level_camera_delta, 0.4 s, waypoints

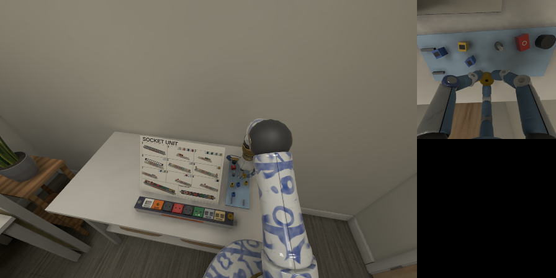R 190 744 512, 1 100 0, 68 0 73, 21, tips 0 -17 147, 16 9 146, -16 10 146. Base. Camera 812, 0 69 73, 100 0 0

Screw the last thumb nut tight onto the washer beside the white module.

R518468399499423501485t500510495i488494494m514491493
